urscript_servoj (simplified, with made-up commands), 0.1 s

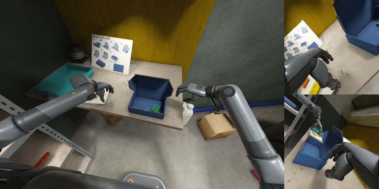R joints 12 40 -6 112 84 -64 -41, 560 -166 988, 20 38 -90, 41 81 43, 38, tips 17 19 123, 26 74 125, 6 74 125, -15 74 121. L joints 9 70 -23 119 49 -54 28, 547 305 940, -1 0 -100, -97 26 1, 70, tips 16 -3 124, 27 -90 125, 6 -90 125, -16 -90 121. Torso joints 704. Base. Head 8 48. Camera 128 11 1457, 66 9 -74, 14 -99 0
right: servoj([0.2090, 0.6950, -0.0984, 1.9563, 1.4659, -1.1214, -0.7072])
right: rq_move(154)
right: set_thumb([0.017, 0.019, 0.123])
right: set_index([0.026, 0.074, 0.125])
right: set_middle([0.006, 0.074, 0.125])
right: set_ring([-0.015, 0.074, 0.121])
left: servoj([0.1538, 1.2181, -0.4066, 2.0765, 0.8624, -0.9481, 0.4956])
left: rq_move(69)
left: set_thumb([0.016, -0.003, 0.124])
left: set_index([0.027, -0.090, 0.125])
left: set_middle([0.006, -0.090, 0.125])
left: set_ring([-0.016, -0.090, 0.121])
set_torso([0.704])
set_base([0.000, 0.000, 0.0000])
set_head([0.1412, 0.8372])

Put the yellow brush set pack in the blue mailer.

right: set_middle([0.006, 0.075, 0.125])
right: set_ring([-0.015, 0.075, 0.121])
left: servoj([0.1293, 1.2083, -0.3750, 2.0127, 0.8076, -0.9583, 0.5918])
left: rq_move(70)
left: set_thumb([0.017, -0.004, 0.124])
left: set_index([0.028, -0.090, 0.125])
set_base([0.000, 0.000, 0.0001])
